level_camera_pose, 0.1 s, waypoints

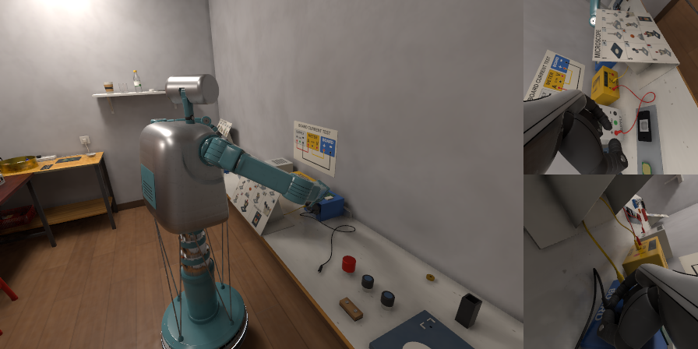R 248 662 1143, 32 93 16, -45 0 89, 0, tips 18 36 106, 18 56 108, 7 45 63. L -257 445 1624, 19 94 28, -83 0 56, 9, tips 18 -30 106, 18 -64 108, 6 -44 74. Base. Camera 698, -1 36 93, 100 4 0
R562665536532593516455500589000t500500500i500500500m500500500 L436611656519594528417500556009t500500500i500500500m500500500 B500500500

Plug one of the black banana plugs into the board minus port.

R563665536533593516456500590000t501516490i504483489 L436611656519594528417500556008
